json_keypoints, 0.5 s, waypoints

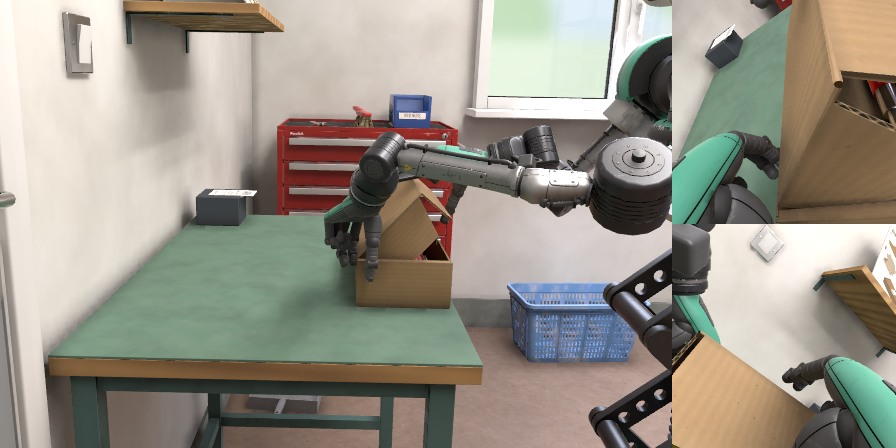R 538 36 946, 60 -9 -80, 80 -3 60, 96, tips 15 -12 123, 24 105 124, 7 106 125, -10 40 66, -21 39 59. L 637 153 847, 1 0 -100, -49 87 0, 69, tips 15 -4 124, 24 -89 125, 6 -89 125, -10 -41 66, -22 -39 60. Base. Camera 565 1176 1152, 11 -97 -22, -99 -11 2
{"right": {"points": [465.8, 47.2, 1041.1, 491.5, 38.1, 910.6, 583.9, 34.7, 980.6], "thumb": [15.4, -12.0, 123.0], "index": [24.1, 105.5, 124.4], "middle": [6.5, 106.2, 125.4], "ring": [-10.0, 40.2, 65.7], "little": [-20.9, 39.5, 59.1]}, "left": {"points": [636.1, 153.0, 967.3, 615.0, 191.8, 847.1, 658.7, 113.8, 847.5], "thumb": [14.9, -4.4, 124.3], "index": [23.9, -88.7, 124.9], "middle": [6.4, -89.0, 125.3], "ring": [-9.7, -40.7, 66.0], "little": [-21.6, -39.1, 59.6]}, "base": [0.0, 0.0, 0.000]}

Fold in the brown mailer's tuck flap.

{"right": {"points": [406.5, 28.7, 1068.5, 441.4, 31.3, 939.9, 527.9, 44.6, 1016.0], "thumb": [15.5, -12.1, 123.1], "index": [24.1, 105.6, 124.4], "middle": [6.5, 106.4, 125.4], "ring": [-10.0, 40.2, 65.4], "little": [-21.4, 39.5, 58.8]}, "left": {"points": [635.8, 152.4, 967.4, 614.3, 190.9, 847.3, 657.4, 113.5, 847.4], "thumb": [15.0, -3.8, 124.2], "index": [24.8, -88.4, 125.5], "middle": [6.4, -89.2, 125.3], "ring": [-9.8, -39.9, 66.1], "little": [-21.1, -39.2, 59.8]}, "base": [-0.1, 0.4, -0.001]}
